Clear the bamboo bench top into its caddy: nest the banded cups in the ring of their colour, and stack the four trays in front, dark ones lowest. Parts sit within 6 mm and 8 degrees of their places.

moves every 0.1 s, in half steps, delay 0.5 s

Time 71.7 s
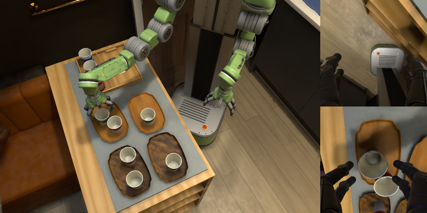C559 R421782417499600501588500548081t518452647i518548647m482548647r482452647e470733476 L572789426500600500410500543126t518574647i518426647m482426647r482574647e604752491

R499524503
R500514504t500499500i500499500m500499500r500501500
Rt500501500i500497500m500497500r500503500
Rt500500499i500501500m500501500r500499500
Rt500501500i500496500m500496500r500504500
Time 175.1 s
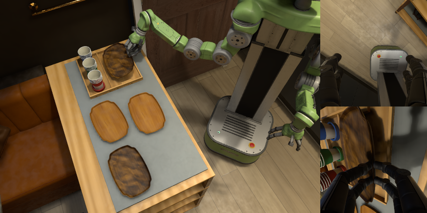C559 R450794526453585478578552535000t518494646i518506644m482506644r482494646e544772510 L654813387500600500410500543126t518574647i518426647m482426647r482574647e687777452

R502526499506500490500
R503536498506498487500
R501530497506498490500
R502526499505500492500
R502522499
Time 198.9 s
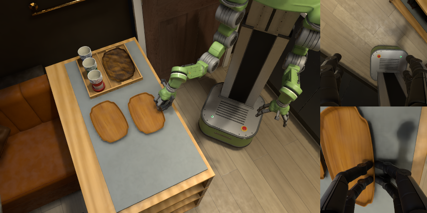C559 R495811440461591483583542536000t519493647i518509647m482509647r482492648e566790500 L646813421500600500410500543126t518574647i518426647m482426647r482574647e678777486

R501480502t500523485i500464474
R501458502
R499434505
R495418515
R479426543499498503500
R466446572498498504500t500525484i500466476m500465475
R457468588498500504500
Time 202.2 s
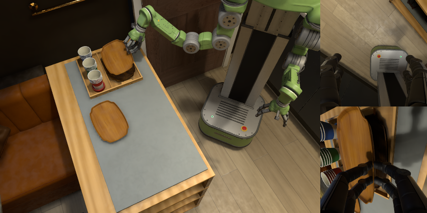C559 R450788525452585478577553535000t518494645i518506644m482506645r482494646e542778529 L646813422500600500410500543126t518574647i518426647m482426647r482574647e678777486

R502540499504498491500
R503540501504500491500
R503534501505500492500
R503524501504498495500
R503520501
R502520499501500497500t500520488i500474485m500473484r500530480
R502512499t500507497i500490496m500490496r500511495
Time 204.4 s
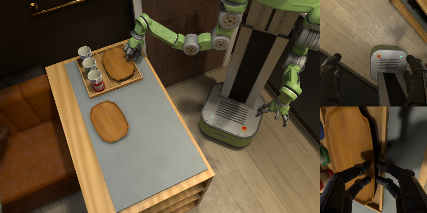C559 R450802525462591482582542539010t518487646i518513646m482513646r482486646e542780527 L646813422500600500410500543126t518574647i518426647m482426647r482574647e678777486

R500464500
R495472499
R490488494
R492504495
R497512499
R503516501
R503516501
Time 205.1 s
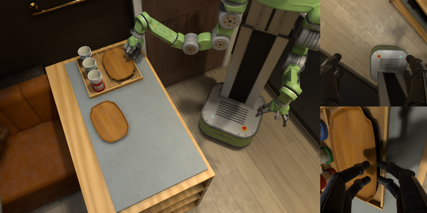C559 R450799525462591482582542539013t518485647i518515647m482514646r482485646e541778527 L646813422500600500410500543126t518574647i518426647m482426647r482574647e678777486

R503512501i500502501m500502501
Ri500503501
Ri500504501m500503502
Rm500504502
R503498501i500505501
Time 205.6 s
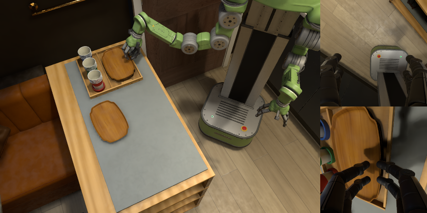C559 R448799524462591482582542539012t518485647i518513646m482513646r482485646e540778527 L646813422500600500410500543126t518574647i518426647m482426647r482574647e678777486

R502484499i500505502m500505502
R500466493t500499500i500505502m500506502r500499501
R500462465i500502500m500503500r500499500
R502472433500498500500i500499499m500500499r500499500
R503486410m500498499
R501498400498498501500
R500506398498496501500i500499500
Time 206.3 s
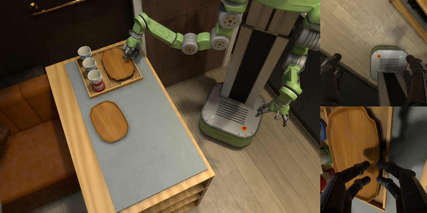C559 R448799524462591482582542539015t518485647i518516647m482515647r482485646e540778527 L646813422500600500410500543126t518574647i518426647m482426647r482574647e678777486

R500506398
R501506400500498500500
R501508400500496500500
R501508400
R501508400498498501500
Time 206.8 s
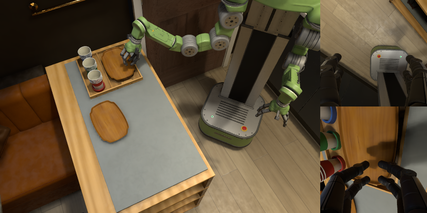C559 R448794505462591482581542540017t518484647i518517647m482516647r482484647e538776520 L646813422500600500410500543126t518574647i518426647m482426647r482574647e678777486

R501506400498498501500
R501506400498496501500
R501508400499496503500
R501508400
R501508400498498501500
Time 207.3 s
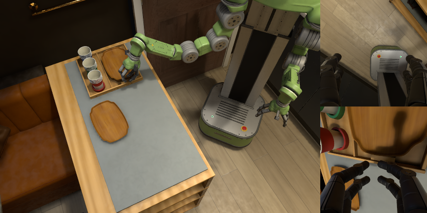C559 R447797477463591481580542543016t518484647i518516647m482516647r482484647e536776508 L646813422500600500410500543126t518574647i518426647m482426647r482574647e678777486

R501506404498496501500
R502504425
R502502448
R502500476
R501498495
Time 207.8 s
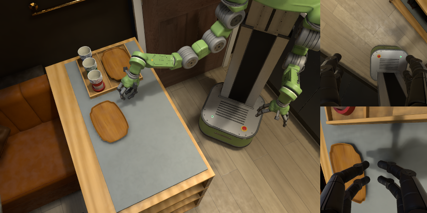C559 R447800449463591480579542544016t518484647i518516647m482516647r482484647e533772495 L646813422500600500410500543126t518574647i518426647m482426647r482574647e678777487

hold
hold
hold
R496512498
R490528494
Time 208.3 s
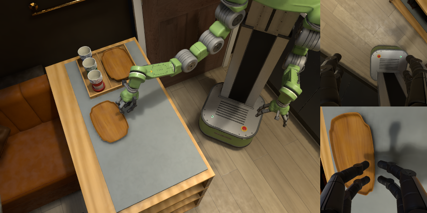C559 R447801431463591479578542545016t518484647i518516647m482516647r482484647e531767485 L646813421500600500410500543126t518574647i518426647m482426647r482574647e678777487

R490532494499500498500
R491526496
R493520497500500500500
R495514499
R499508498
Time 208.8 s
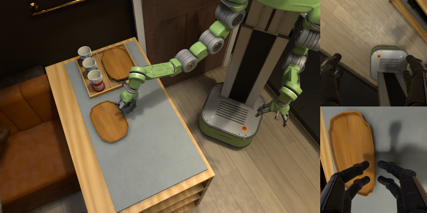C559 R446804431463591479578542545016t518484647i518516647m482516647r482484647e531768485 L646813422500600500410500543126t518574647i518426647m482426647r482574647e678777487

hold
hold
Rt500503500i500498500m500498500r500503500
Rt500505500i500496500m500495500r500505500
Rt500505500r500505500
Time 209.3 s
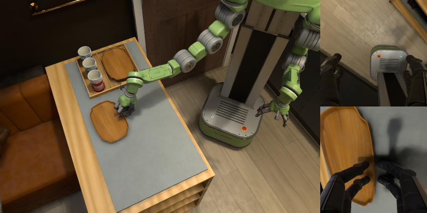C559 R443810430464591479579542545016t518484647i518516646m482516646r482484647e529767485 L646813422500600500410500543126t518574647i518426647m482426647r482574647e678777487

Rt500505500i500496500m500496500r500505500
Rt500505500i500496500m500495500r500505500
Rt500505500i500496501r500505500
Rt500505500i500496501m500495500r500505500
Rt500500499i500495500m500501500r500504500
Rt500507497i500491496m500491496r500509496
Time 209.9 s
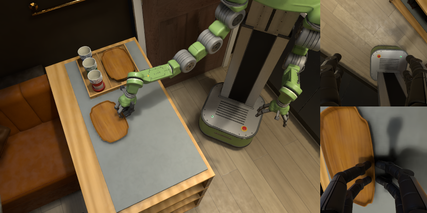C559 R443811429464591479579542545007t518489647i518512646m482511646r482488647e529767484 L646813421500600500410500543126t518574647i518426647m482426647r482574647e678777487

Rt500518490i500477486m500475486r500524486
Rt500527484i500465475m500463475r500536474
R501494502t500528482i500462472m500461472r500537472
R501480502t500527482r500536473
R503458501t500526483r500536474
R504432502
R507412508i500463473m500463474
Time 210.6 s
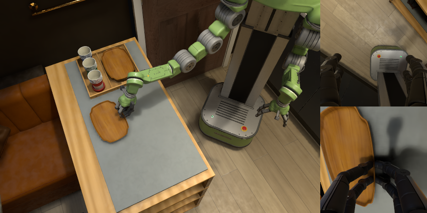C559 R443811429464591479579542545000t518495646i518508647m482508646r482494646e529767485 L646813422500600500410500543126t518574647i518426647m482426647r482574647e678777487

R520412530499502503500
R534426557
R546452577499502503500i500464474m500464475r500537472
R552472588498502504500
R553490594499504503500
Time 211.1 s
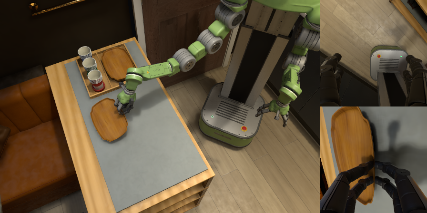C559 R443800430464591479579542545000t518495646i518507646m482506645r482494646e529765484 L646813421500600500410500543126t518574647i518426647m482426647r482574647e678777487

R551496593499504503500
R547498595499502503500
R542498598499502503500
R535498602499502503500
R529500604499502503500
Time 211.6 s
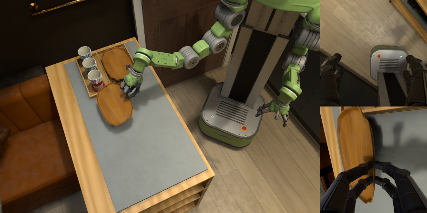C559 R453787448461589478578545543000t518494646i518506645m482506645r482494646e535769492 L646813422500600500410500543126t518574647i518426647m482426647r482574647e678777487

R520498604499504503500
R511498605
R500498607499502503500t500527482i500465475m500465476r500538472
R489498607499502503500
R477498602499504503500
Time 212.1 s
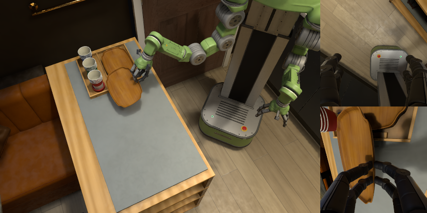C559 R464786474458588478578548541000t518494646i518506645m482506645r482494646e547778507 L646813422500600500410500543126t518574647i518426647m482426647r482574647e678777487

R467498597499504503500
R456498594500502504500
R449496586499502505500
R455496566
R468496544499502503500
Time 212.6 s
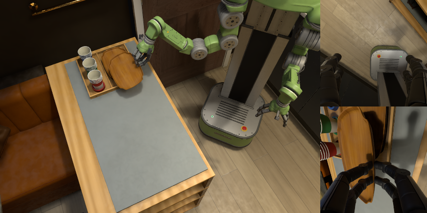C559 R463786502455587478578550538000t518494646i518506645m482506645r482494646e551781519 L646813422500600500410500543126t518574647i518426647m482426647r482574647e678777486

R484496521
hold
hold
hold
R503498501499502503500
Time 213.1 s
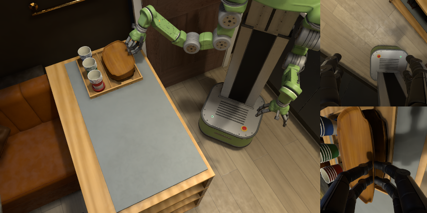C559 R451786523453586477577552536000t518494646i518506645m482506645r482494646e543778528 L646813422500600500410500543126t518574647i518426647m482426647r482574647e678777486

R501508502500502500500
R503524501504500495500
R502534499505500492500
R502538499504502491500
R500534500504502491500i500465476m500466477r500538471
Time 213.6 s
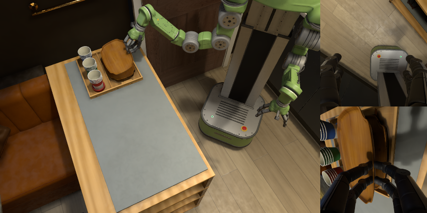C559 R450786525453585478577552536000t518494646i518506645m482506645r482494646e541777529 L646813422500600500410500543126t518574647i518426647m482426647r482574647e678777486

R503526501503502493500
R503520501
R503520501502500499500
R502514499t500515492i500480490m500481490r500521488
R502508499t500499500i500499500m500499500r500500501
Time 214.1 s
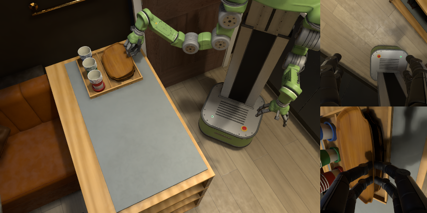C559 R450795525458589481581546536000t518494646i518506645m482506645r482494646e541778528 L646813422500600500410500543126t518574647i518426647m482426647r482574647e678777486

Ri500500499m500501500r500499500
Rt500498500i500501499r500498500
R503496501t500499500i500501499m500501499r500498499
Rt500498499i500501499m500501499r500498499
Rt500493500i500506500m500506500r500493500
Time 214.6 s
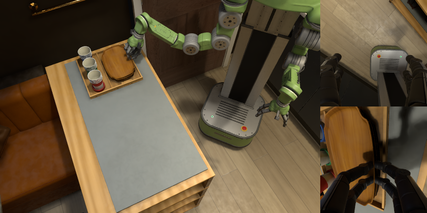C559 R450800525461590483582543537000t518495646i518507646m482507646r482494646e542780527 L646813422500600500410500543126t518574647i518426647m482426647r482574647e678777486

Rt500494500i500507500m500508500
Ri500505501m500506501
Ri500501501m500501501r500498500
hold
hold
R503478501
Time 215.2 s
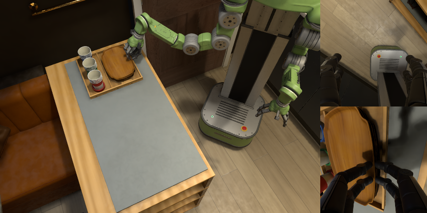C559 R450800525460590483582543537005t518490646i518511645m482511646r482490646e542780527 L646813422500600500410500543126t518574647i518426647m482426647r482574647e678777486

R503456501t500497500i500503500m500503500r500497500
R510434506t500491500i500508500m500508500r500492500
R521420508t500486500i500514500m500514500r500486500
R533414513t500483500i500517500m500517500r500483500
R538416517t500483500i500519500m500518500r500481500
R535432516t500483500i500519500m500519500r500481500
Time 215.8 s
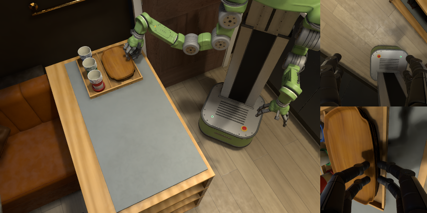C559 R450799525460590483582543537013t518485647i518515647m482515647r482485646e541779527 L646813422500600500410500543126t518574647i518426647m482426647r482574647e678777486

R526454512t500486500i500516500m500516500r500484500
R513476506t500491500r500490500
hold
hold
hold
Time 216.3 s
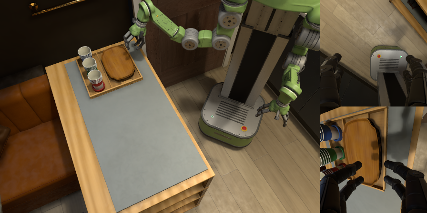C559 R455778528460590483582544537050t518466647i518532647m482532647r482468647e540770529 L646813422500600500410500543126t518574647i518426647m482426647r482574647e678777486

hold
hold
hold
hold
hold
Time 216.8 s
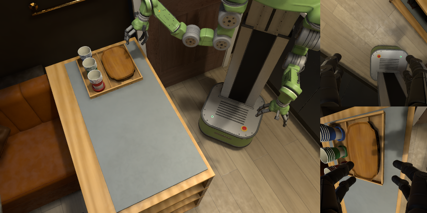C559 R459772529460590483582543537079t518453647i518548647m482548647r482452647e541766530 L646813422500600500410500543126t518574647i518426647m482426647r482574647e678777486

hold
hold
hold
hold
hold
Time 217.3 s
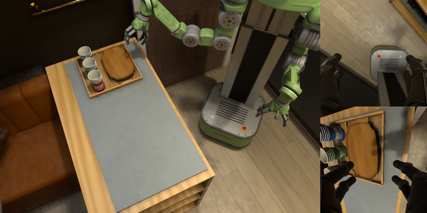C559 R459772529460590483582543537080t518452647i518548647m482548647r482452647e541766530 L646813422500600500410500543126t518574647i518426647m482426647r482574647e678777486

hold
hold
hold
hold
hold
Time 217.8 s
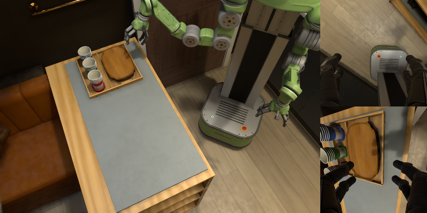C559 R459772529460590483582543537080t518452647i518548647m482548647r482452647e541766530 L646813422500600500410500543126t518574647i518426647m482426647r482574647e678777486

done
